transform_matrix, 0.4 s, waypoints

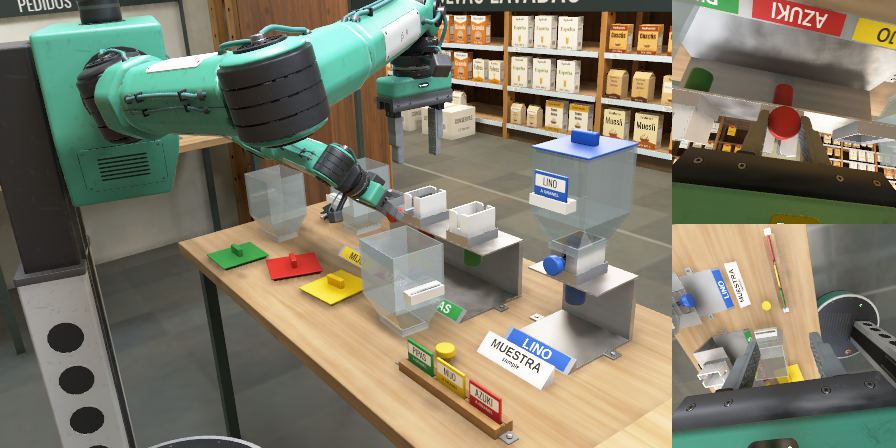R 501 -363 439, 0 0 -100, -98 -21 0, 60. L 605 37 182, 68 18 -71, -26 96 -1, 36. Base. Camera 106 -1285 710, 25 90 -36, 95 -29 -8
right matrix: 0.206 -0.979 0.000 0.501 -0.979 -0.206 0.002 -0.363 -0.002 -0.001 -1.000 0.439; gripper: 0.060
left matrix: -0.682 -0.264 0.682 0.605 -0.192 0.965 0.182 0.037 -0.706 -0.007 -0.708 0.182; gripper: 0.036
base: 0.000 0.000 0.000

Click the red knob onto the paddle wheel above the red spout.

right matrix: 0.206 -0.979 0.001 0.500 -0.979 -0.206 0.001 -0.362 -0.001 -0.001 -1.000 0.439
left matrix: -0.680 -0.261 0.685 0.609 -0.191 0.965 0.179 0.038 -0.708 -0.009 -0.707 0.181; gripper: 0.027
